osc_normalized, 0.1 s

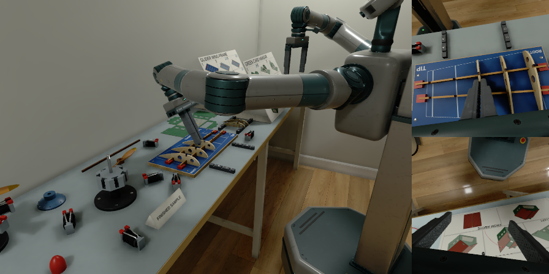R 443 -100 189, 0 0 -100, 0 100 0, 128. L 397 570 40, -44 -16 -88, -34 94 0, 3. Base. Camera -282 1116 433, 69 -60 -40, -66 -75 -2

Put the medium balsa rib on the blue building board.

[0.000, 0.000, 0.000, 0.000, 0.000, 0.000, -1.00, 0.000, 0.000, -0.018, 0.000, 0.000, 0.000, 0.99, 0.000, 0.000, 0.000]
